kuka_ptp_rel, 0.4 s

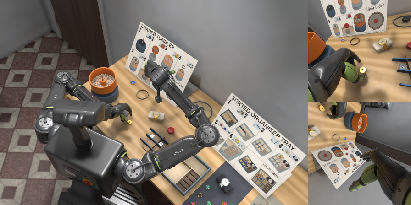R joints 114 43 -73 109 88 -74 -46, 497 -114 358, 82 -17 -55, -1 95 -31, 96, tips 15 -12 123, 21 106 124, 4 106 125, -13 107 122, -28 104 102. L joints 79 28 -91 137 38 -96 122, 367 11 49, 6 -31 -95, -98 -18 0, 25, tips 15 -19 124, 15 -74 125, 6 -43 74, -10 -40 66, -22 -39 59. Torso joints 317. Base. Camera -410 -534 1522, 51 26 -82, 44 -90 -1

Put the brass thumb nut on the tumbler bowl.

R: PTP_REL {A1 0.06, A2 -0.02, A3 0.01, A4 -0.04, A5 0.05, A6 -0.04, A7 -0.01}
L: PTP_REL {A1 8.81, A2 -12.22, A3 -3.82, A4 -8.26, A5 16.22, A6 -10.97, A7 13.53}
L: GRIP(25.0)
